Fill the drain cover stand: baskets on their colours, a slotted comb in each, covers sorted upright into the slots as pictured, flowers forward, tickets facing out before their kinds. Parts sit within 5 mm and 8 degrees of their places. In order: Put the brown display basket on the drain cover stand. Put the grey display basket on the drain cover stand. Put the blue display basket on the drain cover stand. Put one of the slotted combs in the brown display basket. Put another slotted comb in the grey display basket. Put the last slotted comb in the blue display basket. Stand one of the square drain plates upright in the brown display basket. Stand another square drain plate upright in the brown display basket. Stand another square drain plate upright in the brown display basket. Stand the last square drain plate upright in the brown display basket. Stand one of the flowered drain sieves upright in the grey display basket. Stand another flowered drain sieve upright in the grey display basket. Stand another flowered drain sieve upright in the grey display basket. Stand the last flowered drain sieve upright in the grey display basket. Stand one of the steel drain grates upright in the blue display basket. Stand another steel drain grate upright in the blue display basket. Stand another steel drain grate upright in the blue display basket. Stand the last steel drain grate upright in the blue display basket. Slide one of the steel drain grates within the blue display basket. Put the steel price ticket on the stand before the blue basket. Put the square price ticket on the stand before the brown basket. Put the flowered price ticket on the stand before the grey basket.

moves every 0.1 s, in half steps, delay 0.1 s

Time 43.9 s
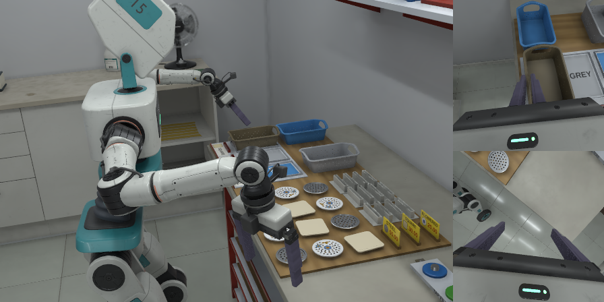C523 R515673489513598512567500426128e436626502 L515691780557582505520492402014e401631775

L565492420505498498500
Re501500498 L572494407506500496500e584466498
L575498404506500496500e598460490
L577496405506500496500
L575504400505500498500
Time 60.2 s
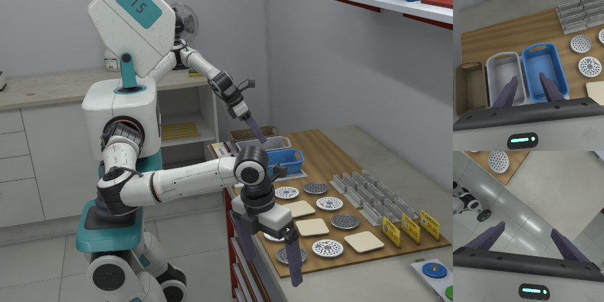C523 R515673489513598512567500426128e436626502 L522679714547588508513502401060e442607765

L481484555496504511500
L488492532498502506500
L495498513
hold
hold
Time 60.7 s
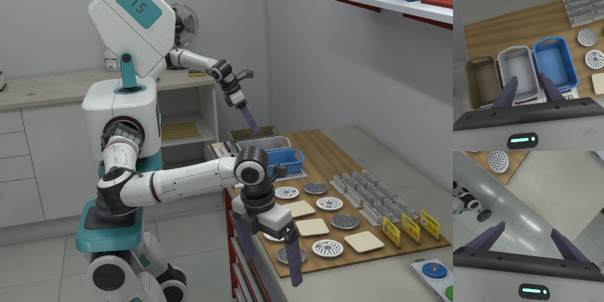C523 R515673489513598512567500426128e436626501 L519677722543590504511500401060e434610769

hold
R500498500
R500490500e500490500 L500490500e501484496
R500474500e500472500 L500474500e501468498
R500458500e500458500 L500458500e503456499
R500450500e500452500 L499452502499500502500e501452498
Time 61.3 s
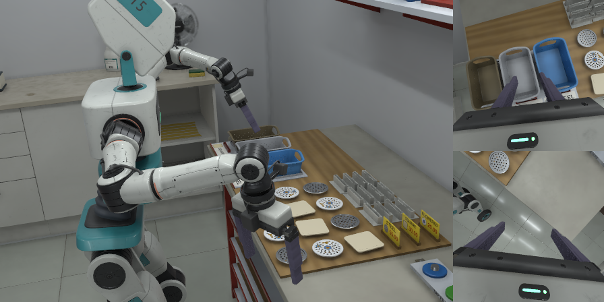C523 R515669489513598512567500426128e436621502 L519673722543590505511500401060e434604769

R500450500e500452500 L500450500e501454498
R502454501e500456500 L500454500e500458500
R500468500e498462499 L500468500e502462501
R500486500 L500486500e499478502
R500498500
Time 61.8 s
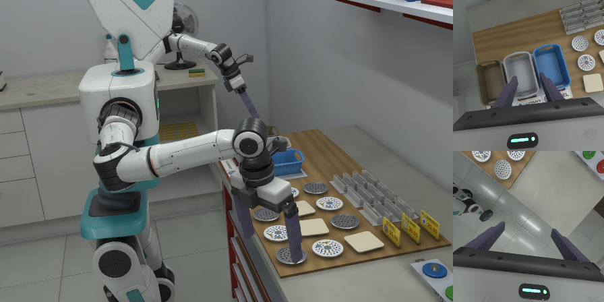C523 R515658489513598512567500426128e436610502 L519662722542591504511500401060e435593769

hold
hold
hold
hold
B500500504
B500500512
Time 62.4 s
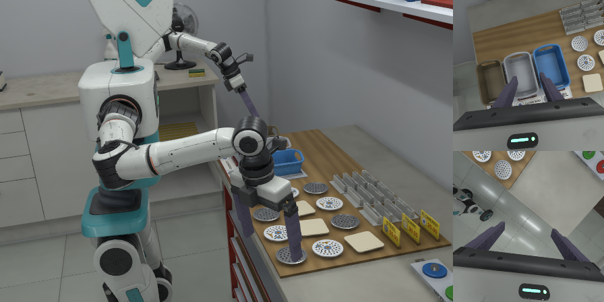C523 R515658489513598512567500426128e437610502 L519662722542591504511500401060e434594769

B500500522
L499500502 B500500532
R502500501 L499500504 B500500541
R501500503 B500500549
R501500503 B500500557
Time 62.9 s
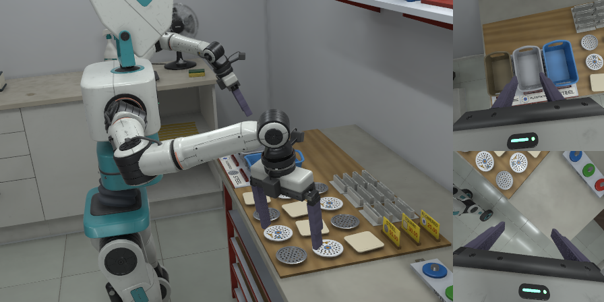C523 R531658503511598513575500434128e454610507 L508662734541591509522500402060e416594772

B500500563
R502498501 B500500569
B500500573
L497500501 B500500577
R499500502 B500500579
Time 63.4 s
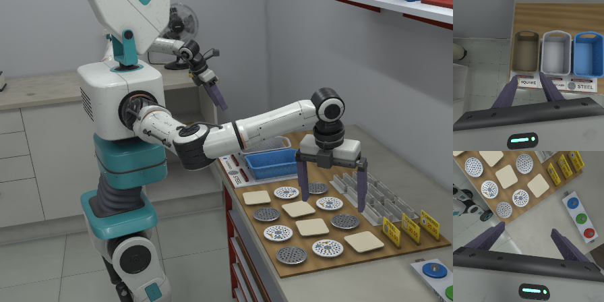C523 R561658540507598516589500455128e487610525 L480662758538591519546500411060e380594770

B500500580
B500500580
B500500579
B500500577
B500500573
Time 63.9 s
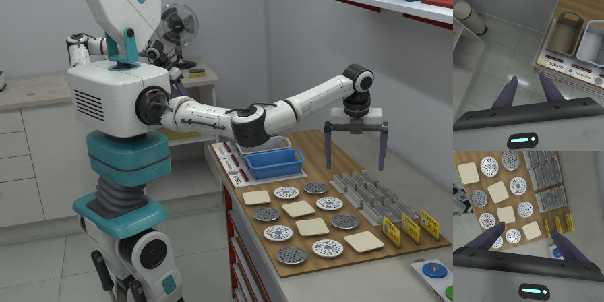C523 R582658592502599517599500484128e516610555 L440662775530591529570500429060e341594757

B500500569
R501500498 B500500563
L502500501 B500500556
R501500498 B500500548
B500500540
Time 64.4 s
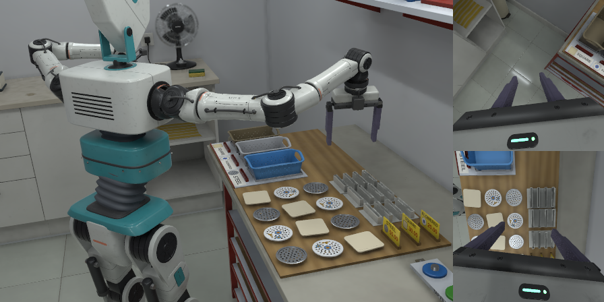C523 R588658636498599517600500508128e532610583 L405662780522591536585500448060e315594740

R501500498 B500500532
L503500499 B500500523
R501500498 B500500513
R501500496
hold
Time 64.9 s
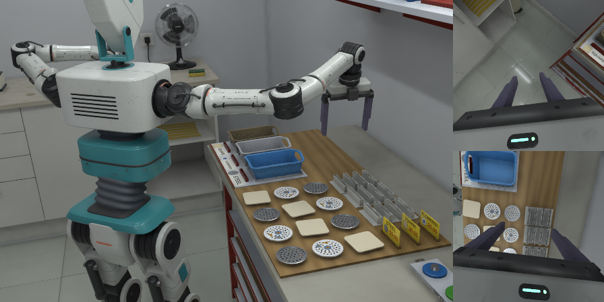C523 R587658652497599517598500517128e535610592 L393662779519591538590500456060e308594733

hold
L500500500
hold
hold
R499512502500500500460
R500528506500498500460
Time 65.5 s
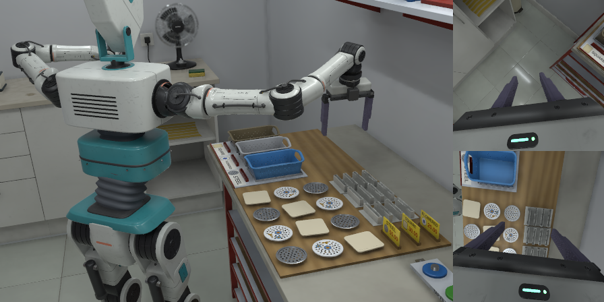C523 R588658652497598517599500517128e535611592 L393662779519591538590500456060e308594733

R500556511500498500460
R499580515500498500500
R498600516500498500460
R499610519501498498460
R498612521503496499460e507502515
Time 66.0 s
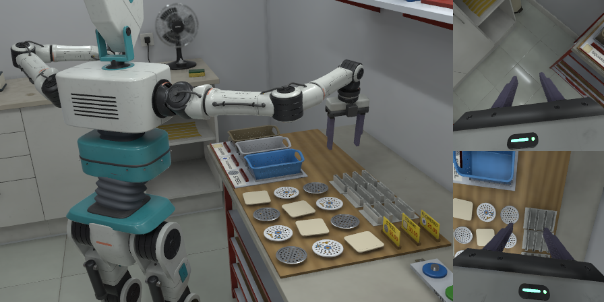C523 R587678655496599516598500519065e535612593 L393662779519591538590500456060e308594733

R499606519502496501471e509506523 Le499504502
R501586515
R498578512
R498548506
R501514503
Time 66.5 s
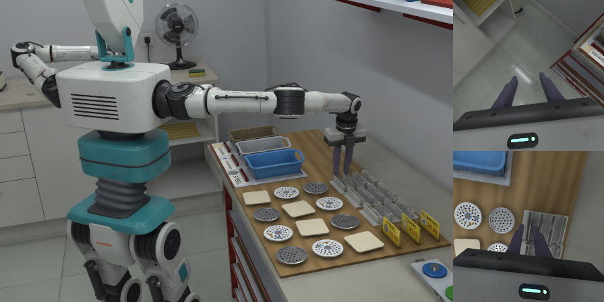C523 R587701659496599517598501521026e537613599 L393662779519591538590500456060e308594733

hold
hold
hold
R500510500
R500520500
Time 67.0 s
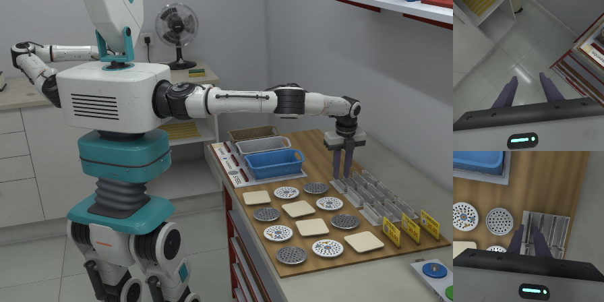C523 R587703659496598517598500521026e537613599 L393662779519591538590500456060e308594733

R503530499
R502534501501498498500
R500526500
R498512499e500508500 Le500498500
R500504500e499508502
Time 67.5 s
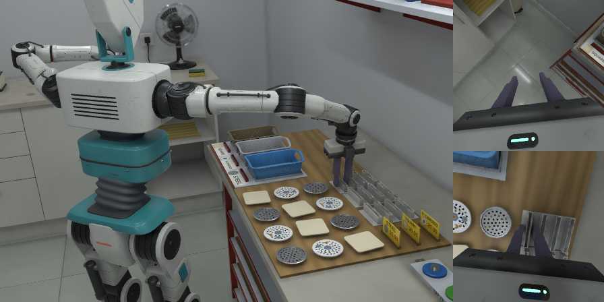C523 R587709660497598517598499522026e538614601 L393662779519591538590500456060e308594733

R501502498
R500500500500500500500
R500500500500500500474
hold
R500500500
hold
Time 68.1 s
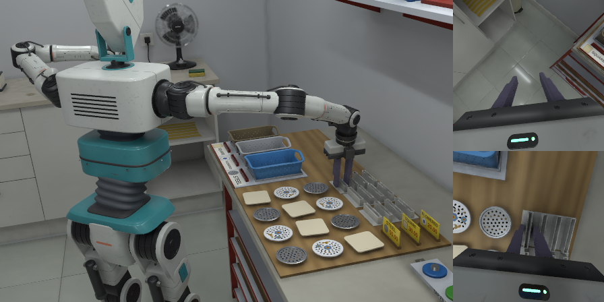C523 R587710659497598517598500522025e538614601 L393662779519591538590500456060e308594733

hold
hold
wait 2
R500484500
R499464502
R491436514
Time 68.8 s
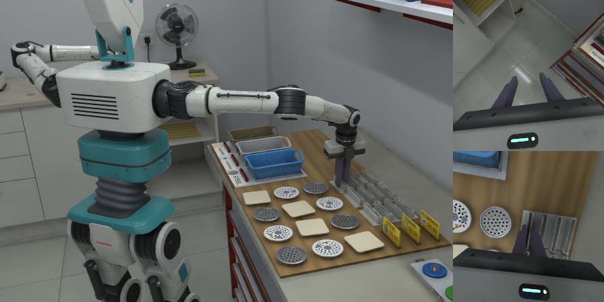C523 R587708659497598517598500522011e538614599 L393662779519591538590500456060e308594733

R479416528
R460416553
R440432578
R430454593
R425472600
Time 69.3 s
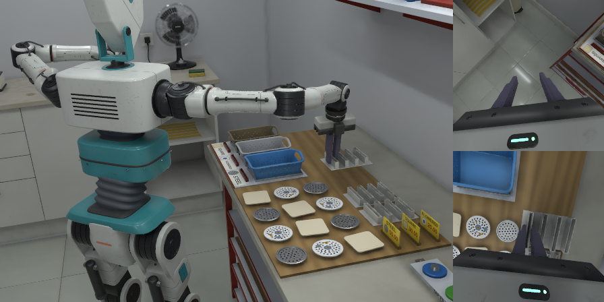C523 R576688673497598517598499521011e538612600 L393662779519591538590500456060e308594733

R422486603
R420494604e512480564
R421498605e510478574
R422500603
R420504602
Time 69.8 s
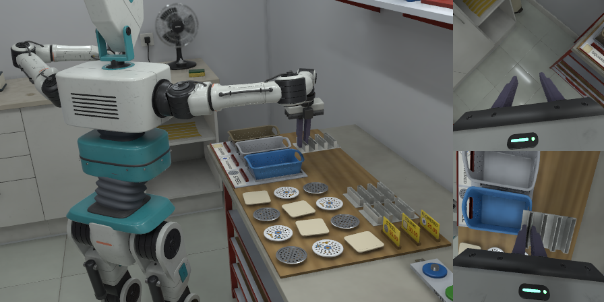C523 R555685701497599517598500522011e540607619 L393662779519591538590500456060e308594733

R422504603
R424502604
R422502603e481488600
R421502605e472490607
R422502603e465496604
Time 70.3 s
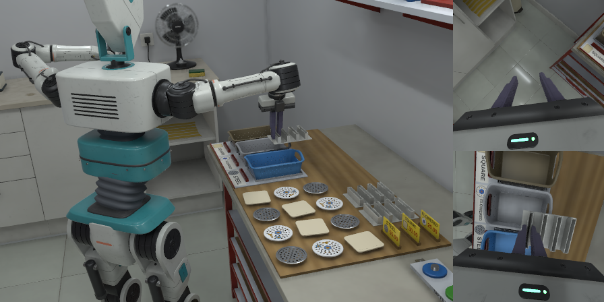C523 R533687728496599517598500522011e536604647 L393662779519591538590500456060e308594733

R423504601
R425506602
R425510602
R429512597
R443518577
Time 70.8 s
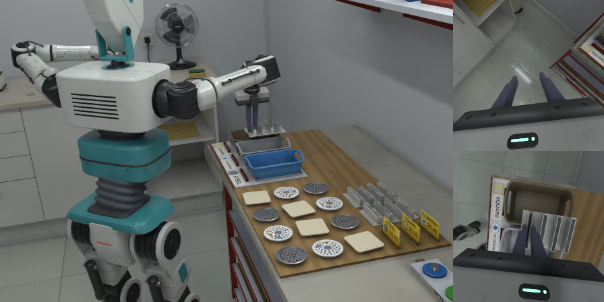C523 R511689756496599516598500522011e520608674 L393662779519591538590500456060e308594733

R460520553
R481516527
R496508509
R502502501
hold
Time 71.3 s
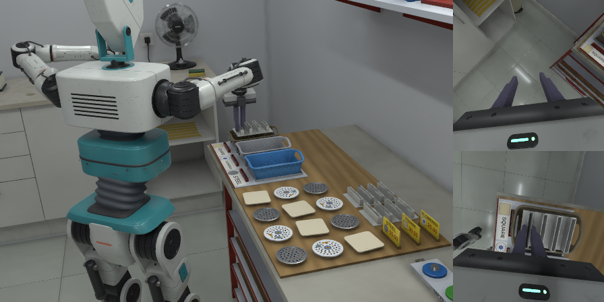C523 R504693766496598517598500522011e513611681 L393662779519591538590500456060e308594733

hold
hold
hold
R504514500
R506530500
R503548499
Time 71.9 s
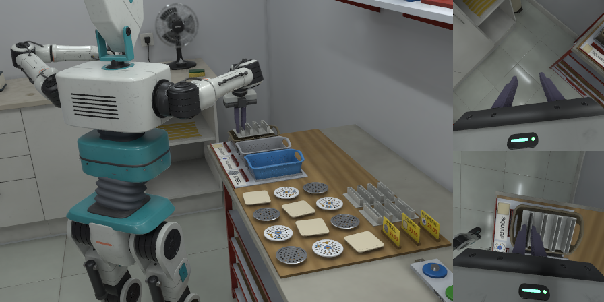C523 R504696766496598517598500522011e513613681 L393662779519591538590500456060e308594733

R501558498499500497500
R500552500
R500538500
R500522500
R502510501502500501511
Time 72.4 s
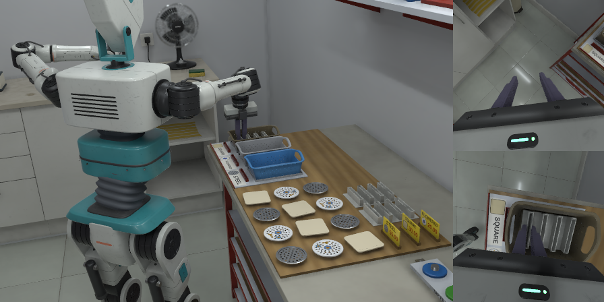C523 R504708765497599517598499522011e511620682 L393662779519591538590500456060e308594733

hold
R500500500
hold
hold
hold
hold
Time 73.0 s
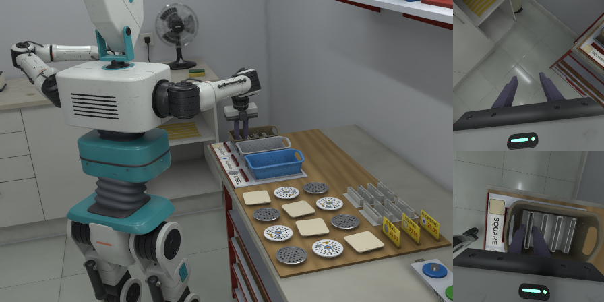C523 R504708766497598517598499522022e511620682 L393662779519591538590500456060e308594733

hold
R500484500
R501468498
R505448491498500499500
R512438479497500501503
R532442450497500501500e546452458
